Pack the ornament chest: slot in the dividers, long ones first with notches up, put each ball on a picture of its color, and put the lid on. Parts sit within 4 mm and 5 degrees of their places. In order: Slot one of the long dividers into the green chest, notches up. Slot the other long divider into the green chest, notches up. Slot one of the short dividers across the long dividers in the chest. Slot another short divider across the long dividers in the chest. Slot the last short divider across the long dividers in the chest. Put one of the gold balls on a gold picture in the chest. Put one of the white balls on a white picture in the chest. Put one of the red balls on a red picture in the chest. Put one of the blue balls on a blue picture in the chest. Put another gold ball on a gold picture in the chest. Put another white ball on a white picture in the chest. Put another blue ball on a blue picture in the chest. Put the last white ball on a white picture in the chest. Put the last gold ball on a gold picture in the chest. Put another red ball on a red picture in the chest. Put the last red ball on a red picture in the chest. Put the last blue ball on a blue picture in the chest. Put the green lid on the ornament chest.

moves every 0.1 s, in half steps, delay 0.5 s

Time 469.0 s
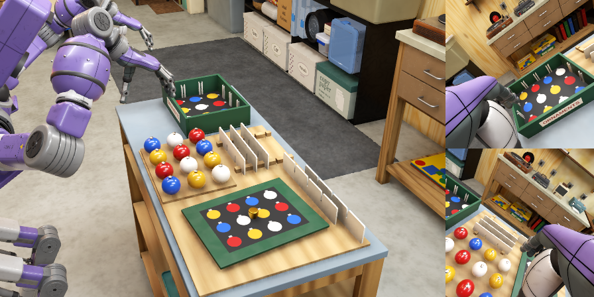C532 R455626517500600500592500539096t515488623i521606624m504606625r487607622e417626452 L427639634500600500408500461096t515512623i521394624m504394625r487393622e348629656

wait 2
Li501500500r500511501
Li502500500m501500500r500542494
Li502500500m502500500r502563467
Lr503550448
Lr502522457
Lr501502478
Lr500500492
Lr500499496
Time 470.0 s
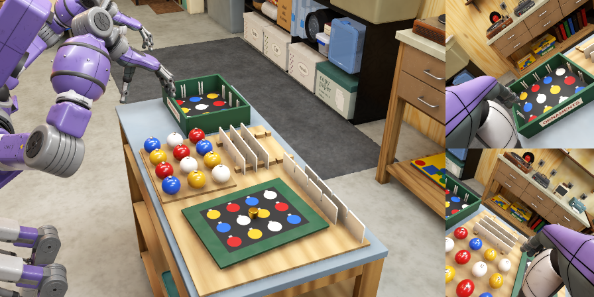C532 R455626517500600500592500539096t515488623i521606624m504606625r487607622e417626452 L427639634500600500408500461096t515512623i523395624m505394625r488439612e348629656

R500494500 L500494500r500500498e508502498
R498480499e510498511 L498480499e517506499
R497464498e516490516 L498464499e523502493
R498454499e516478521 L498452499501500498500e525492489
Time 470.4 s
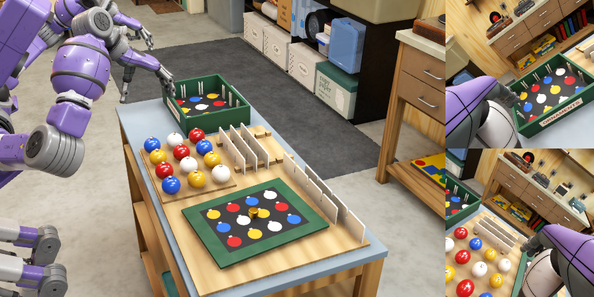C532 R455626517500600500592500539096t515488623i521606624m504606625r487607622e417626452 L427639634500600500408500461096t515512623i523394624m506394625r490460567e348629656

R500446500e511468521 L500446500e526484488
R499450502e507466516 L500450500e522478487
R502456501e503466511 L500456500e516476489
R502462501e502470508 L500462500e513478489
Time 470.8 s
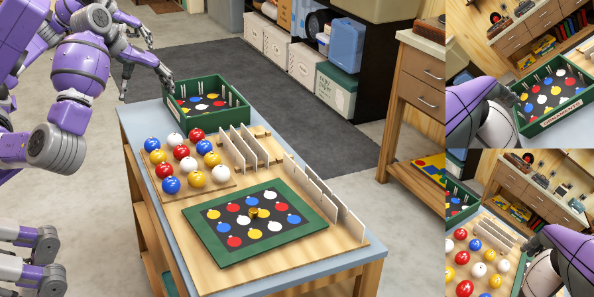C532 R455621517500600500592500539096t515488623i521606624m504606625r487607622e419624454 L427635634500600500408500461096t515512623i523394624m506394625r490460566e351630655

R500462500501500498500e502470508 L500464500e513478489
R500466500e501472505 L502466501e513480489
R502468501500500500500e501472505 L502468501e516484489
R503480502e502478504 L503480499499500502500e516492489
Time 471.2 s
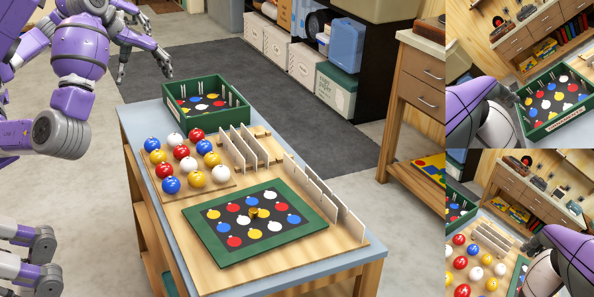C532 R455611517500600500592500539096t515488623i521606624m504606625r487607622e420617458 L427624634501600500408501461096t515512623i523394624m506394625r490460566e355626652

Re503490502 L502494501e516504493
hold
hold
R498498499500500500500
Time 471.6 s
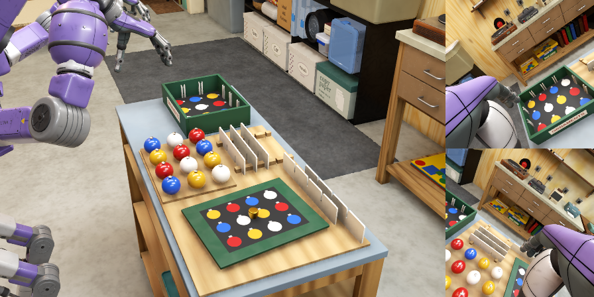C532 R455603517501600501592499539096t515488623i521606624m504606625r487607622e421611459 L427617634501600500408501461096t515512623i523394624m506394625r490460566e358621650

R500498500
hold
B502497498
B504494495
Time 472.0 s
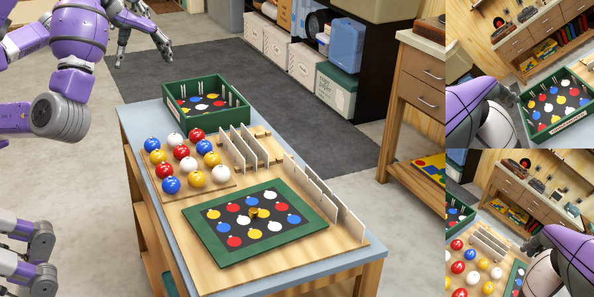C532 R455602517500600500592500539096t515488623i521606624m504606625r487607622e421610459 L427616634500600500408500461096t515512623i523394624m506394625r490460566e360622649

B506490491
B509485487
B511481484
B513478481
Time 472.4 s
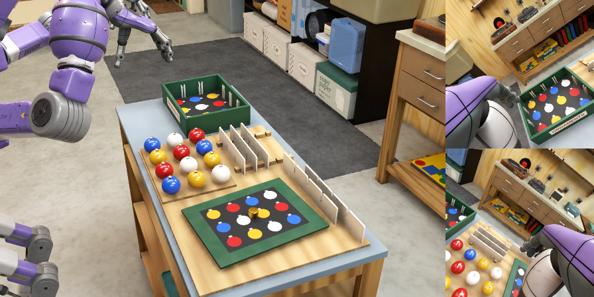C532 R456602517500600500592500539096t515488623i521606624m504606625r487607622e421610459 L428616633500600500408500461096t515512623i523394624m506394625r490460566e360622648

B515475479
B517472476
B519468474
B521466471
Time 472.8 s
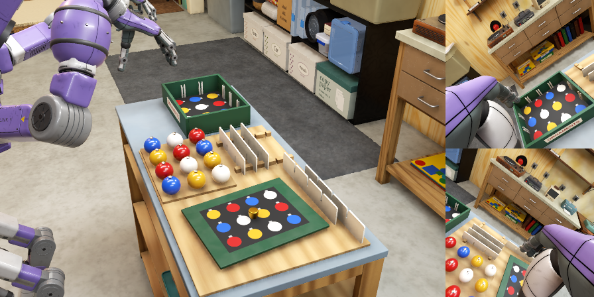C532 R460602508500600500593500536096t515488623i521606624m504606625r487607622e424610452 L436616626500600500407500464096t515512623i523394624m506394625r490460566e369622643

B521465470
B522462468
B522461468
B524459466
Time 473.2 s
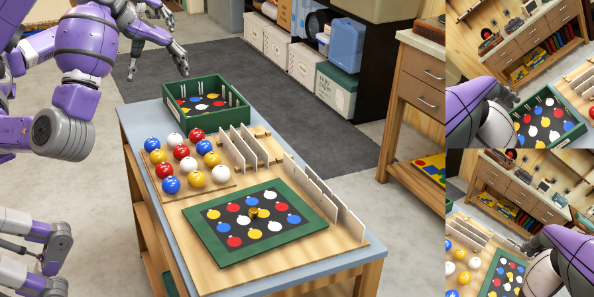C532 R469602490500600500596500529096t515488623i521606624m504606625r487607622e429610436 L454616609500600500404500471096t515512623i523394624m506394625r490460566e388622631

B524460466
B524460465
B524460465
B523461467
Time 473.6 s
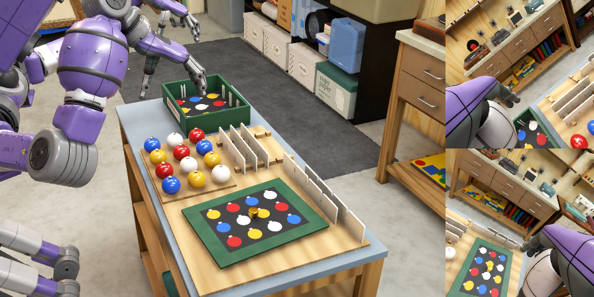C532 R479602465500600500598500520096t515488623i521606624m504606625r487607622e434610415 L475616585500600500402500480096t515512623i523394624m506394625r490460566e411622613

B522461468
B522463469
R498500499 B521466471
B519468473
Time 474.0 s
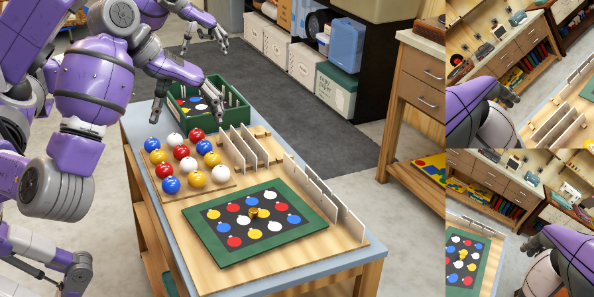C532 R488602437500600500599500510096t515488623i521606624m504606625r487607622e438610392 L495616557500600500401500490096t515512623i523394624m506394625r490460566e435622591

B517470475
B516473477
B514477480
B512481483
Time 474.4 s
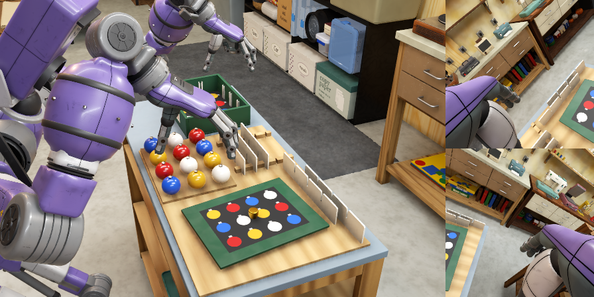C532 R493602408500600500600500500096t515488623i521606624m504606625r487607622e439610370 L513616526500600500400500500096t515512623i523394624m506394625r490460566e454622569

B509485487
B507488490
B505492493
L500500500 B503496497
